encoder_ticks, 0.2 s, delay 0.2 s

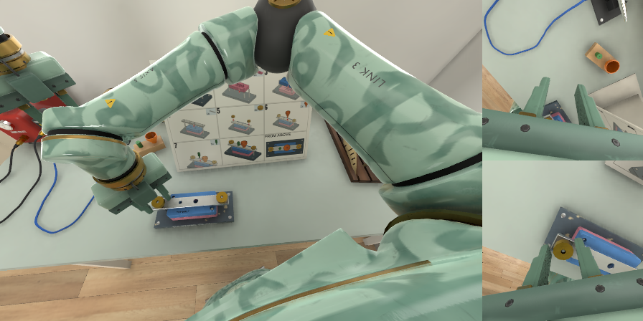R joints 119 -3 -105 97 -102 87 -127, 408 83 71, 0 0 -100, 31 -95 0, 35. L joints 108 30 -73 80 144 -141 -46, 589 180 199, 0 0 -100, 48 -88 0, 38. Torso joints 208. Base. Camera 192 -32 431, 53 -26 -81, -43 -90 0
3404,2011,854,3151,890,3037,600,35,3279,2385,1218,2955,3690,448,1521,38,208,0,0,2048

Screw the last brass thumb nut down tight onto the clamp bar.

3415,2007,843,3149,909,3020,339,35,3279,2385,1218,2955,3690,448,1521,38,208,0,0,2048
